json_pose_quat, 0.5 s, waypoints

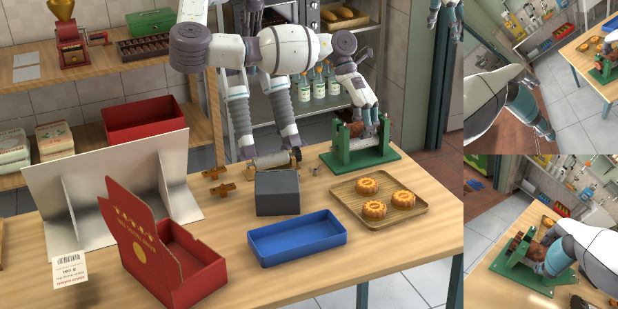R 676 70 102, -1 0 -100, 100 -2 -1, 33, tips 22 33 153, 30 86 154, 6 87 154. L 546 422 299, 0 0 -100, -100 0 0, 119, tips 21 14 152, 30 -130 154, 6 -130 154. Base. Camera 2026 -712 959, -83 23 -51, 31 95 -9
{"right": {"position": [0.676, 0.070, 0.102], "rotation": [0.001, -0.714, -0.700, 0.003], "gripper": 0.033, "thumb": [0.022, 0.033, 0.153], "index": [0.030, 0.086, 0.154], "middle": [0.006, 0.087, 0.154]}, "left": {"position": [0.546, 0.422, 0.299], "rotation": [0.000, 0.707, -0.707, 0.000], "gripper": 0.119, "thumb": [0.021, 0.014, 0.152], "index": [0.030, -0.130, 0.154], "middle": [0.006, -0.130, 0.154]}, "base": [0.000, 0.000, 0.000]}

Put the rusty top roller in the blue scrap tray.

{"right": {"position": [0.676, 0.071, 0.133], "rotation": [0.000, -0.714, -0.700, 0.002], "gripper": 0.018, "thumb": [0.026, 0.066, 0.141], "index": [0.029, 0.064, 0.148], "middle": [0.007, 0.076, 0.151]}, "left": {"position": [0.546, 0.423, 0.300]}}
